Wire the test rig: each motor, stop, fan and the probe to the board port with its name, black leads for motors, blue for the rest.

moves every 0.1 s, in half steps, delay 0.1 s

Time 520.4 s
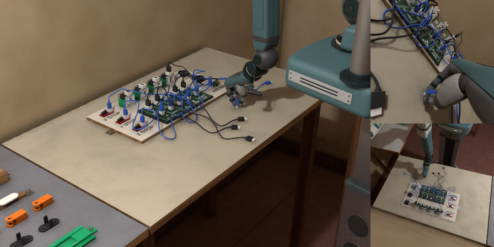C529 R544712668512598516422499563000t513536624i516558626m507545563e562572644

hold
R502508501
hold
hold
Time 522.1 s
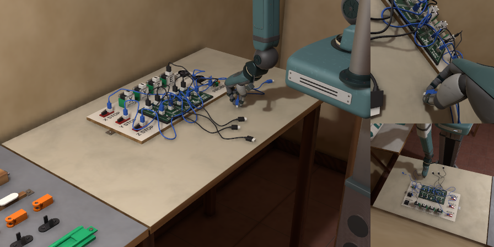C529 R544712669512598517423499563001t513536624i516558626m507545563e563572644

hold
hold
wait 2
Rt502511497i502490497
R500504500t501504499i501496499
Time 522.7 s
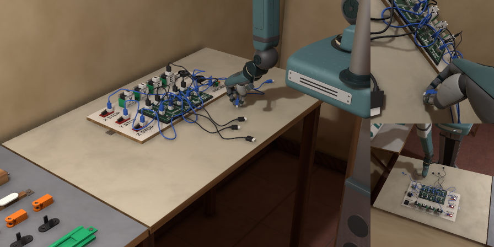C529 R544712668512598517422499563001t513536624i516558626m507545563e563572644

R503508499t500499500i500501500
R503508499t500497500i499503500
R502508501498500499500t500495500i499504500
Rt501492500i499508499m500499504
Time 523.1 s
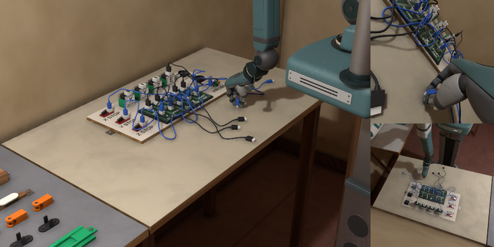C529 R544713668512598517422499563003t513534625i516560626m507545563e563573644

R500502500i499509499
R500502500t501497500i499509500m500499508
Rt502498500i500504500m500500505
Ri500499500
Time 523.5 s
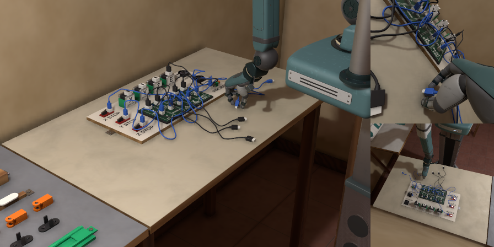C529 R544713668512598516423499563012t513528624i515567625m507544567e563573644

Rt502501500i501500500m499500505
Rt502508499i501494499m499500503
Rt502516496i502486497m499500500
R500496500t503524492i503478493m500500497
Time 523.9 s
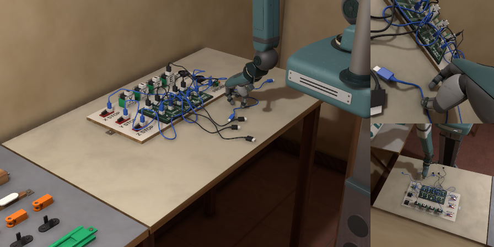C529 R544713668512598516423499563011t514529624i516568625m506543573e563573644

R500488500t500494501i499502501m500500502
R500478500i498510503m500500502
R502470501t499485504
R513462505500504500500m500500501
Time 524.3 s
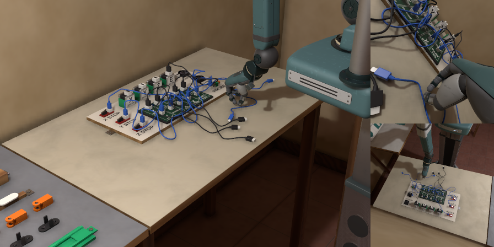C529 R544711668512598516423499563002t516535623i516561624m506544573e563570644

R528454508500506500500
R527464505
R514482503500502500500
hold
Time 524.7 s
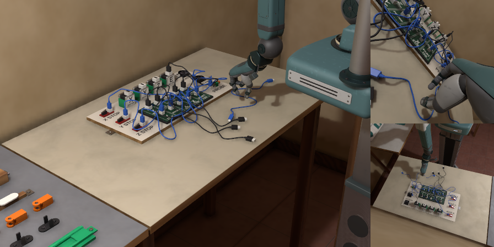C529 R548703669513598516424499565011t515528625i515565625m506544574e567562642

hold
hold
hold
hold
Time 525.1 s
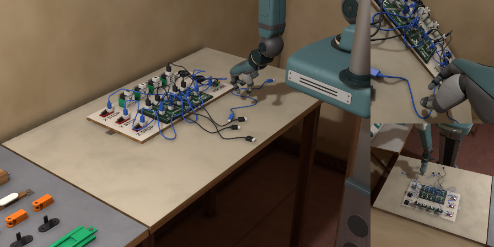C529 R548702669513598516425499566012t515528625i515565625m506544574e567562642

hold
hold
R519496524500508500500t500502500i500499500
R536492551499516502500
R551492575499524502500
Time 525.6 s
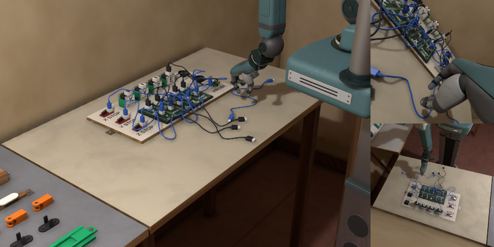C529 R549702671513598516426499567011t515528625i515565625m506544574e568562643

R559496586499526502500
R565500591499526502500
R566500594499526502500
R566500594499526502500
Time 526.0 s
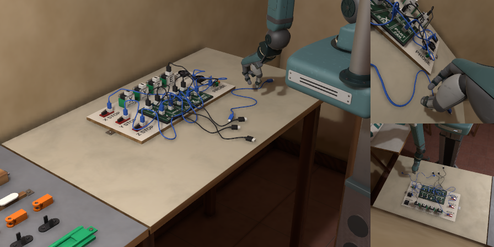C529 R560701687514598512439499579009t515530625i515564625m506544574e579562649

R567500592499524502500
R567502592499524502500
R564504588499522502500
R554504577499518502500
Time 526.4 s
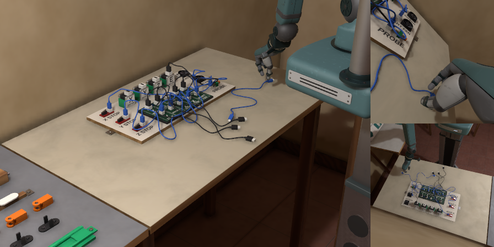C529 R573701706514599508453499588009t515530625i515564625m506544574e589565654

R543506559499514502500
R527504535
hold
hold
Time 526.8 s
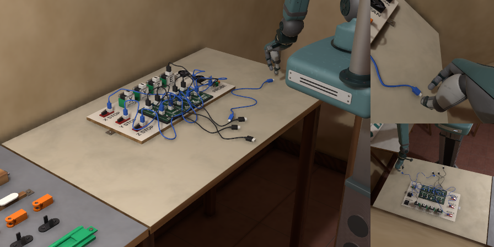C529 R582703718514599506463500593009t515530625i515564625m506544574e595569657

hold
hold
R493506501500498500500
R486512501500496500500
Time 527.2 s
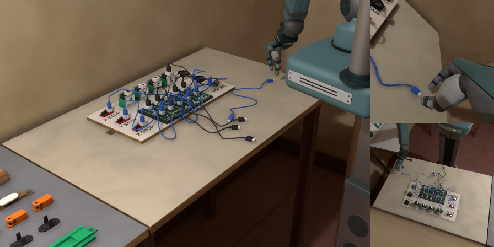C529 R582703718514599506462499593009t515530625i515564625m506544574e595569657

R478518502501494498500
R476522503501494498500
R483528502
R494530503
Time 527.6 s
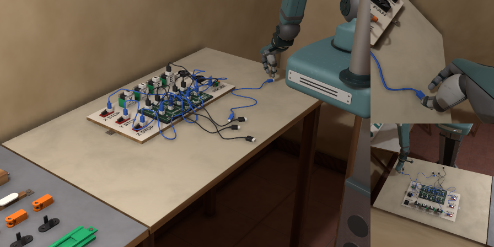C529 R578707719514599507459500591009t515530625i515564625m506544574e593572658

R501530503
R502526501
R502520501
R502512501
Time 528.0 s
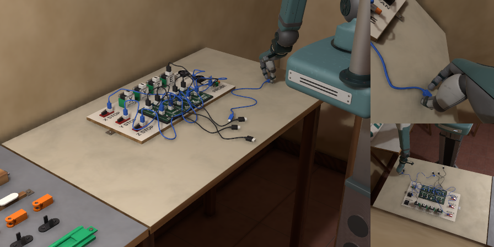C529 R578712719514599507459500591009t515530625i515564625m506544574e592578659

hold
R500506500
hold
Rt500499500
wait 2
Rt500505500i500496500
hold
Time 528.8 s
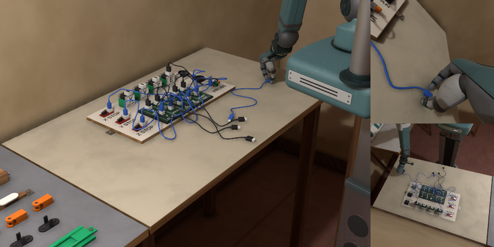C529 R578713719514599507459500591010t515529624i515564625m506544574e592578660

Ri500495500
Rt500506500i501495500
Rt500506499i501495500
Rt500507499i501495500
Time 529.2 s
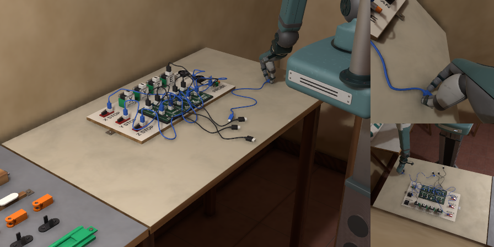C529 R578713719514599507459500591004t515532625i516559626m506544574e592578660

Rt500504499i500499500
Rt501507498i500496498m500500499
Rt501511497i501492497m500500497
Rt502514496i502488496
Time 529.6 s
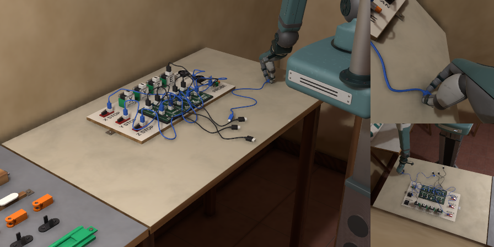C529 R578713719514599507459499591002t514533625i516557625m506544574e592578660

Rm500500497
Rt502514496m500500497
R500502500m500500497
R500496500m500500497
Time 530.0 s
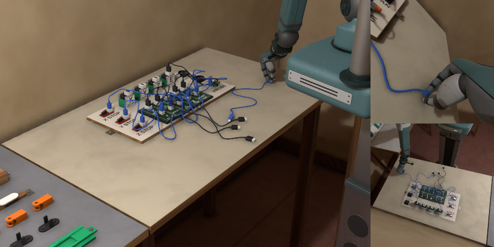C529 R578713719514599507459499591001t515534625i516556625m506544570e593578660

R500486500
R500472500t502511496i501490496m500500497
R501470498t501507498i500494498m500500497
R500482500t501506498i500495498
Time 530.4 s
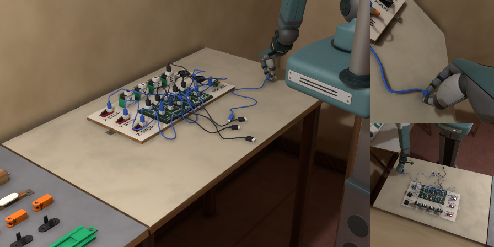C529 R578709719514599507459499591001t515534625i516557626m506544567e593576659

hold
hold
Ri501494498
R507490508500502500500
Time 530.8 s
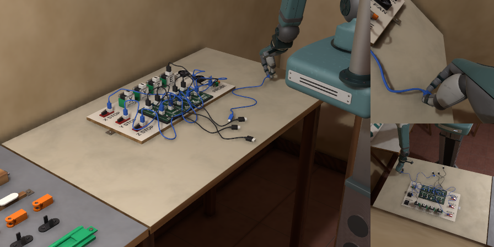C529 R578708719514599507459499591001t515534624i516557625m506544565e593574658

R516472525500504500500
R527450544500508500500
R533432558500508500500
R526418561500506500500
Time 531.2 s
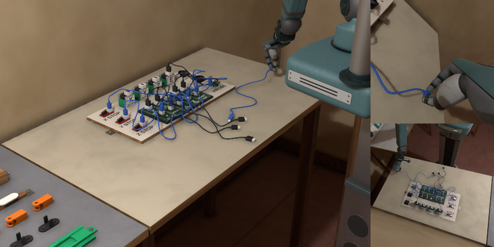C529 R582701725514599507462499593001t515534624i516557625m506544565e595571658

R516410556501504498500
R490420524503496499500
R458444473504488497500
R432466432503480495500
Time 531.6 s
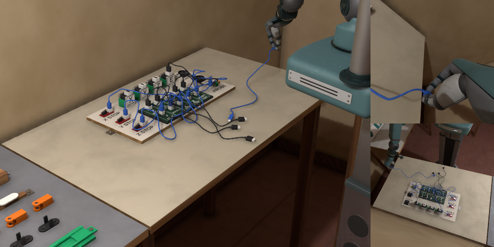C529 R582685733515599508462499593001t515534624i516557625m506544565e598562654

R421478419503476495500
R414486427506472494500t501508498i501493498
R405494440508468493500t501509498i501492497
R397498454508466493500t501508498i501493498m500501499
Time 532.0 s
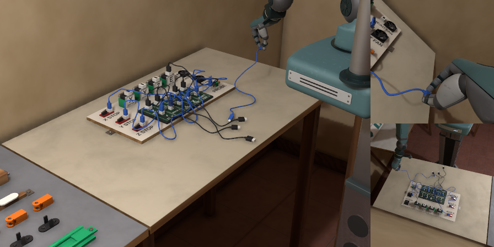C529 R567680719517598514446497584001t515534624i516557625m506544565e590553648

R393498466508466493500t501506499i501494498
R391500471509466491500t501507498i501494498
R390500473511464492500t501506498m500500501
R390500473513464493500
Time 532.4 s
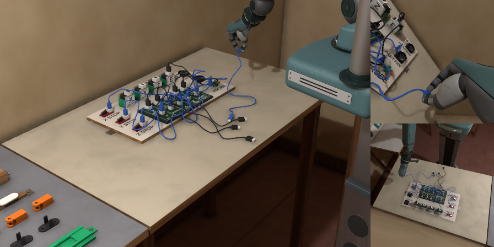C529 R546680712518595525427496568002t515534625i516557625m506545564e580553644

R388500472513466493500
R389500470513466493500t501507498
R386500471513466493500
R386500471514466494500
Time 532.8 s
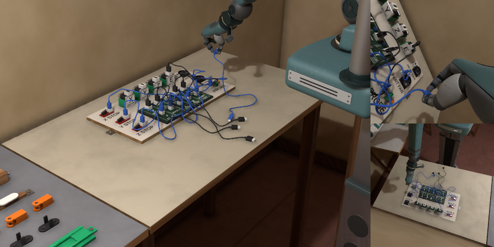C529 R523680708515591538412495548002t515534624i516557625m506545565e570556640

R387500469514468494500
R389500470514468494500
R389500470514468494500
R388500472516470495500
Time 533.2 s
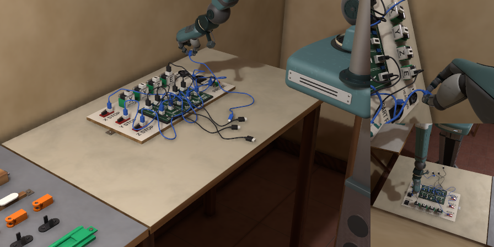C529 R501679703510586550403496526002t515534624i516557625m506545565e560560636

R386502471516470495500t502508498i501493498
R399522473515474497500t502507498i501494498
R416550476513478498500t501508498i501492498
R441566482507486499500t501509498i501491497m500500499
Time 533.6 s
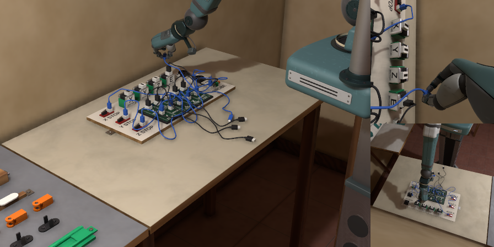C529 R479682698502580560400498506002t515534624i516557625m506545565e551568632

R469564490504492500500t501510497i502490496m500500498
R488544496t501512497i502489496
R497522496t501508498i501493498m500500498
Rt501506499i500495499m500499500
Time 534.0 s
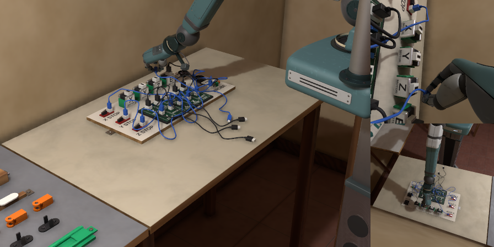C529 R473693697499578562400498501001t515534625i516556625m506545564e546581632

Rm500500501
Ri501494498m500500502
Rm500500502
R501504503
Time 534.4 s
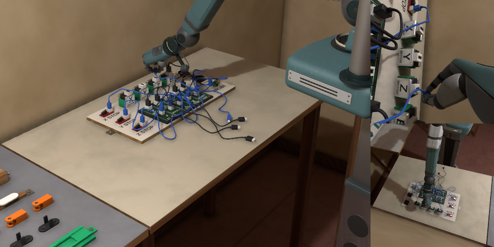C529 R473693696499578562400498501002t515534625i516557626m506545565e545582632

R499514506
R500522509
R500522509
R502520505500500500500
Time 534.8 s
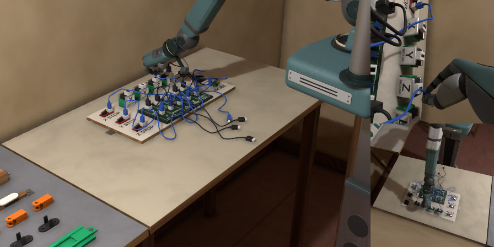C529 R473696697499578562400498501002t515534625i516557626m506544566e545584632

R501516503
R503518499t502508498i501493498
R501516498t502509497i501492497m500500499
R501512498t503510497i502491497m500500498
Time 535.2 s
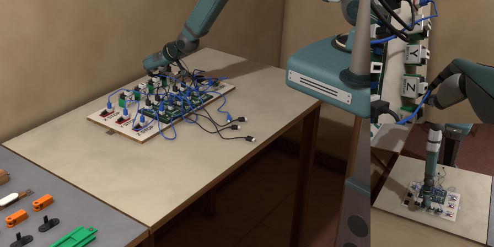C529 R473699698499578562400498501002t514534625i516557626m506544566e545587633

Rt504511496i502489496
R501502498t504513496i502489496m500501498
R501490498
R501470498i502488496
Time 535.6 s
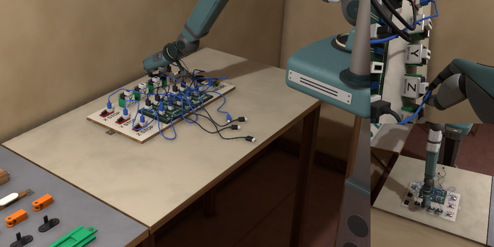C529 R473699698499578562400498501001t513534624i516556625m506545563e545588633

R500444500
R506426506496504503500t503511497i501490496
R513418518493510505500t503507499i501493498
R521430529489518508500t502506499i500495498m500499501
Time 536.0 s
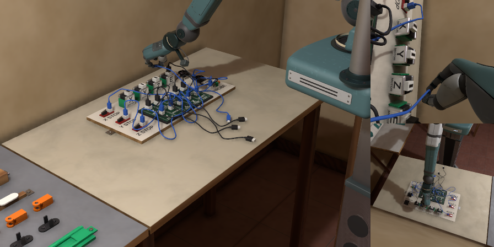C529 R473688698499579561400497503002t515534624i516556625m506545563e546579632

R527452539484524512500m500499502
R531476544484526514500
R532490546483528516500m500500502
R532498546483528516500
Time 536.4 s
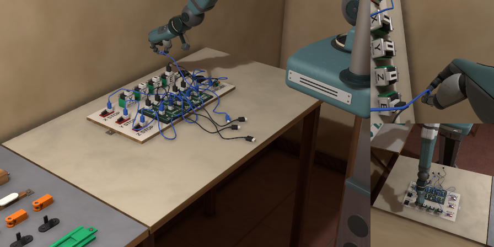C529 R479679706502585553403490520002t516534625i516557625m506544565e551572634

R532500546483528516500
R531500544484528517500
R531504544484528517500
R530516541484526517500
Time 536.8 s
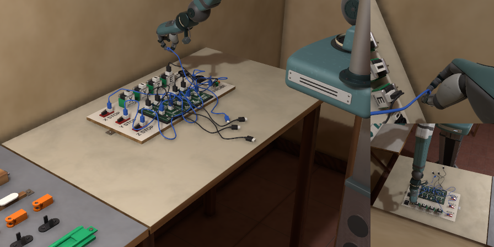C529 R485679714501591541410482540002t516534625i516557625m506545566e554573638

R529534540484526517500
R524558531487524516500
R516582520488520514500
R509590509491514513500
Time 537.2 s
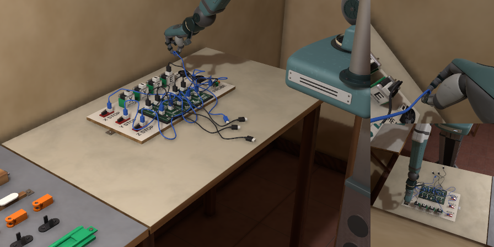C529 R490688721497595532421478558002t516534625i516557625m506545566e557580642

R504580502494510511500t500507498i501493498
R503554499496506507500i501494498
R502524501
hold
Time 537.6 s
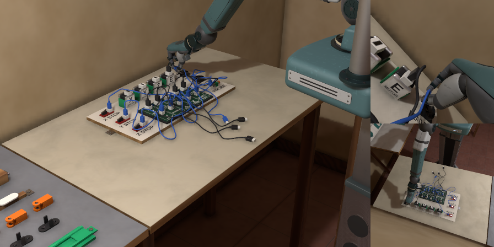C529 R490702722493596528427476564002t515534625i516557625m506545566e556593645

hold
hold
hold
hold
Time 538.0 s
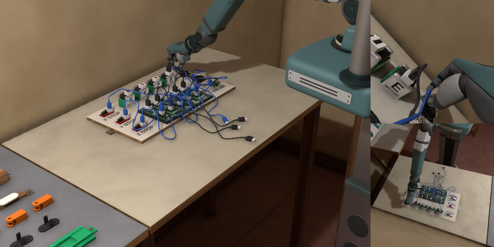C529 R491702722493596528427476564002t515534625i516557625m506545566e556594645

R504502502500500500500i501493498
R506504506500502500500
R502508501500500500500m500500499
R493510492
R486512488500498500500
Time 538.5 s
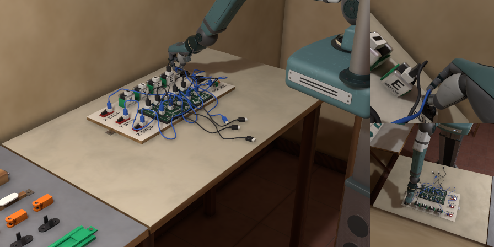C529 R491704722493596528427476564002t515534625i516557625m506545565e556595645

R488510489500498500500
R498508490
R507506490
R503502499
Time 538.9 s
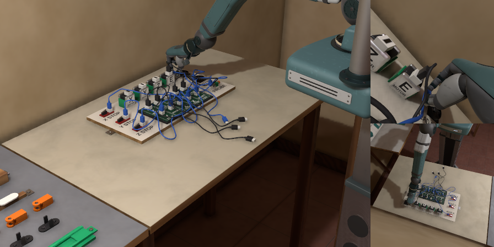C529 R490705720493596528426476563002t514534625i516557625m506545565e555596644

R494500506
R498502504
R506502497
R504502500
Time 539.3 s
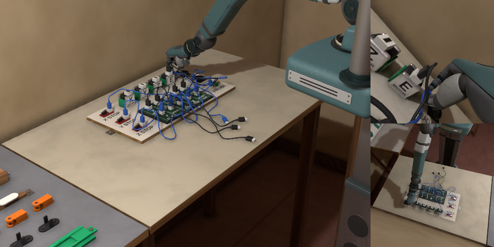C529 R490706720493596528426476563002t514534625i516557625m506545565e555597644

R496502507t502508498i501492498
R502502505t502507498i501493498
R510502498500502500500t501509497i501492497
R508502498t501507498i501493497
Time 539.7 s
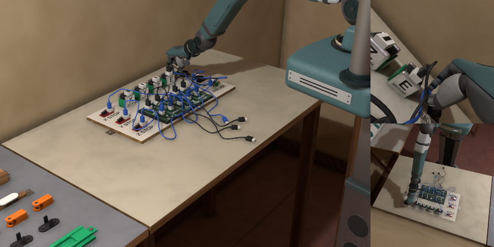C529 R490706721493596528426476563002t515534625i516557626m506545565e556597644

R501502503t501508498i502491497m500500499
R500500509496500495500t502510498i502490497
R503498511490502493500t502511497i502489496m500500498
R505496512489502492500t501513496i501488496
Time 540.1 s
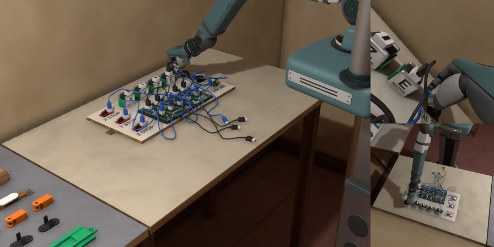C529 R491706721494596526426478564002t516534625i517556625m507545564e556597645

R506498514490502490500t501515495i502487495
R506500514488500489500t501516495
R508500515488502489500t500515495
R508502515488502489500
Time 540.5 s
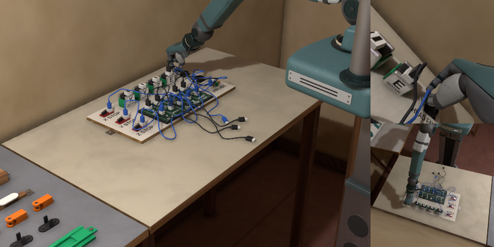C529 R491704722501598518426489566001t516534625i517556625m507545563e556597645

R509504514490500490500
R507504508499490488500
R508504506508484489500
R506506506505494496500
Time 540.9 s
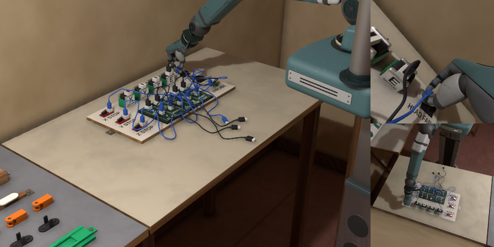C529 R492704724508599515423496563001t516534625i517556625m507545563e557600646

R503508506494508503500
R501510503494508503500
R499510502500500500500
R500510500504496497500
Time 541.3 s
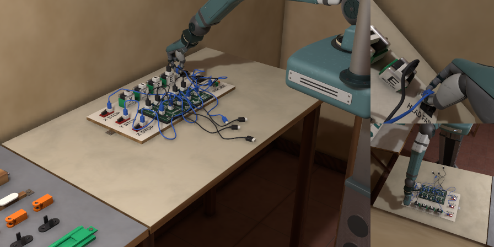C529 R492705724507599514424497565001t515534625i517556625m507545563e557601646

hold
hold
R503510504496506503500t502519493i502483493
R503510504493510505500t504532486i505471485m500500501
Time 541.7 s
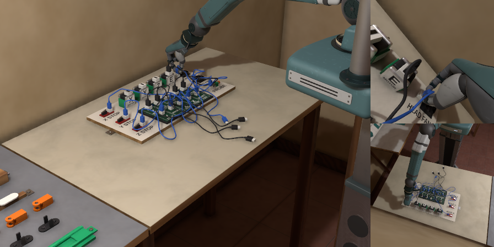C529 R492705724508599515423496564001t515535625i517556625m507545563e557601645

R503512504496506503500t506541477i507462476
R504514502501498498500t506541477i507462475
R504516502497502501500m500500499
R505518503494510503500
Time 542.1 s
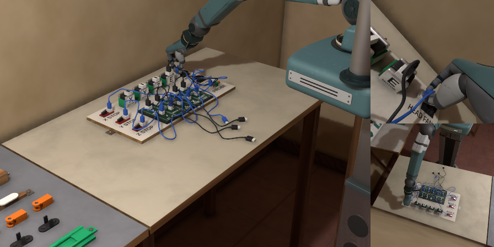C529 R492705724507599513425496566000t515536624i516556625m507545564e557602646

R505520503497504501500t506541477i508461475
R503522499505492496500
R504524497503494495500
R504518500498502499500
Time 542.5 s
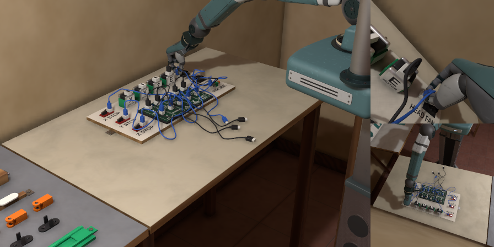C529 R492707724506599513425496566000t514536624i517556625m507545563e557604646

hold
R504518500
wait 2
R502512501t507537480i507464478m500500501
R502504501t504520492i503481491m500499505
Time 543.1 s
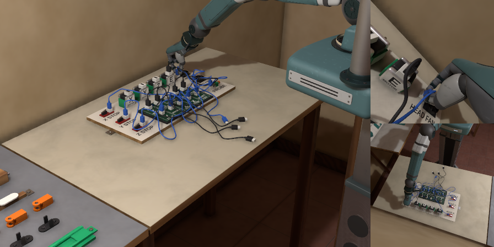C529 R492706724506599512426496567000t513536624i517556625m507545563e557604646

R500500500501498498500t502500499i499502499m500499510
R500492500t501492500i498509500m500500507
R500476500t501491500i498510500m500500504
R502458501500500500500t502491501i499509501m500500502
